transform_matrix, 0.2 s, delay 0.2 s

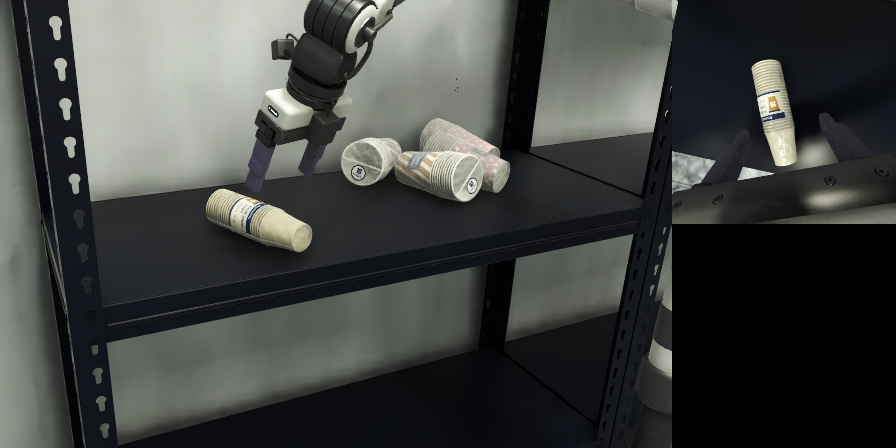R 536 416 710, 39 16 -91, 37 -93 0, 84. Camera -269 739 985, 83 -42 -37, -44 -90 2
matrix: 0.843 0.368 0.392 0.536 0.333 -0.930 0.156 0.416 0.422 -0.001 -0.907 0.710; gripper: 0.084

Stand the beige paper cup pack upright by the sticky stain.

matrix: 0.846 0.363 0.392 0.542 0.329 -0.932 0.152 0.416 0.420 0.001 -0.907 0.706
